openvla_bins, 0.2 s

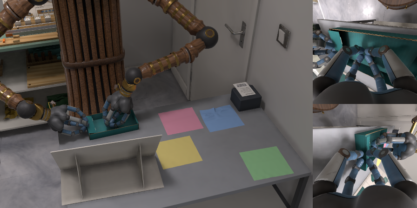R -349 98 1883, 80 26 54, 58 -13 -80, 20, tips 0 -20 179, 20 -1 180, -1 20 179, -18 0 179. L -228 92 1926, -44 79 44, 38 -28 88, 10, tips 0 13 177, 16 0 179, 0 -16 179, -14 -1 178. Base. Camera 1296, -1 -78 -62

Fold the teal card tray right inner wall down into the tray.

128 128 128 128 128 128 25 128 128 128 127 129 127 129 128 128 127 128 128 128 128 128 128 128 128 56 128 128 128 128 128 128 128 128 128 127 129 127 128 128 128
